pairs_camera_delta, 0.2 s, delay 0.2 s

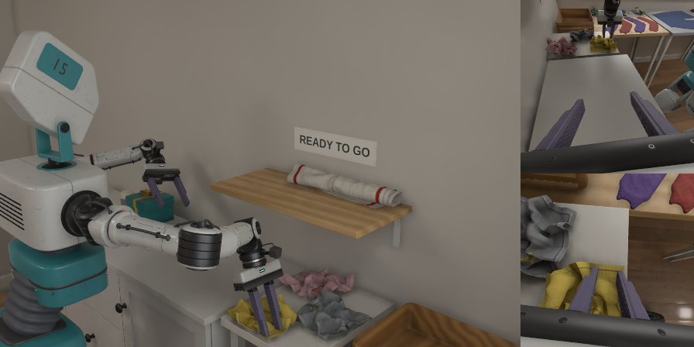R 28 398 1398, 25 97 -1, -77 19 -61, 34. L -294 100 1849, 43 73 -53, -79 2 -62, 85. Base. Camera 839, -1 -96 -29

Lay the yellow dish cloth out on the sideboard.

R: position x=+0 y=+3 z=+1 rotation rx=+0.4 ry=-0.1 rz=+0.2 grip=-3 | L: position x=+0 y=+0 z=+0 | base forward=+0 left=+0 turn_left=+0.0
